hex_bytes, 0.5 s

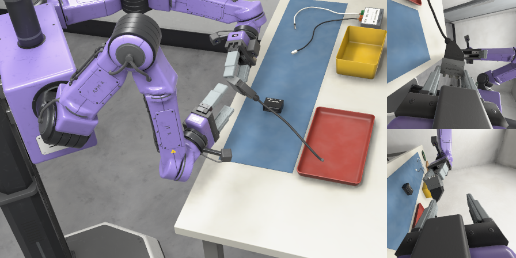R -23 970 1143, 57 -17 80, -12 -98 -13, 72. L 6 1004 1263, -27 33 -90, -40 -89 -21, 51. Camera 1168, -7 68 73, 99 10 0

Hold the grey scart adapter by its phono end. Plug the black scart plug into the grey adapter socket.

8068157C48008008003C07DC6548A0A2A670B64903
